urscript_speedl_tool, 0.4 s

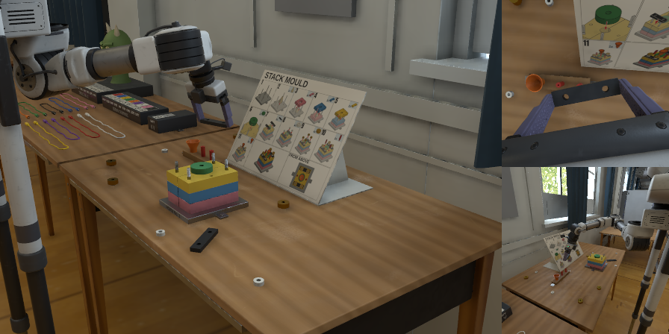R -112 416 1591, 19 95 25, 78 0 -62, 99. Base. Camera 564, -1 33 94, 100 2 0

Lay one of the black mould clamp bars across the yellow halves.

speedl(in_tool([-0.116, 0.136, -0.041, 0.04, -0.01, -0.11]), a=5)
rq_move(49)
set_base([0.000, 0.000, 0.000])
